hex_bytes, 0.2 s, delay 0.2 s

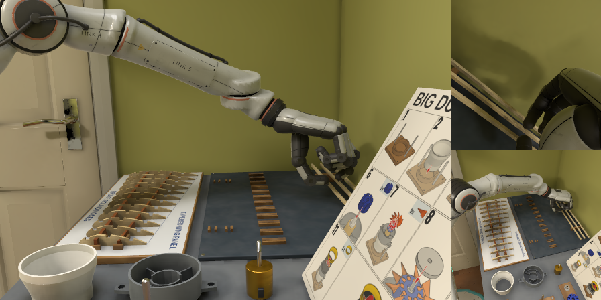R 228 253 851, 26 95 -17, 96 -27 -4, 2, tips 25 49 154, 26 84 156, 9 62 105, -14 57 94, -30 55 85. Base. Camera 288, -1 19 98, 100 3 0

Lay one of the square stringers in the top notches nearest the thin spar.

8138038287DA7F9804FC9800800800800800800800800800800800800800800800800800800
